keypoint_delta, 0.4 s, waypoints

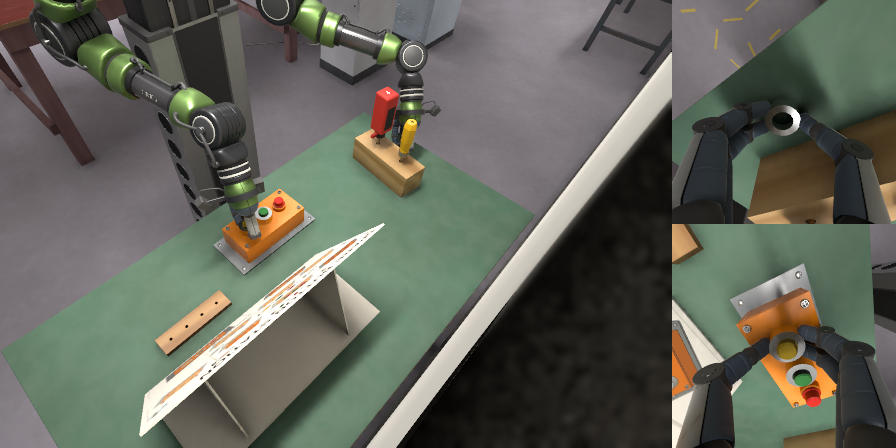R -152 683 508, -1 100 5, -49 -5 87, 27, tips 0 -21 143, 12 23 146, -12 24 146. L 227 734 844, 0 100 0, 16 0 -99, 28, tips 0 23 145, 12 -22 145, -12 -22 145. Base. Camera 1604, 5 79 61, 100 -6 0

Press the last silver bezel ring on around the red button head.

R501497499492500514506500488t500533483i500471488m500470488 L500500499498499514503499485t500467483i500528488m500529487 B500500500
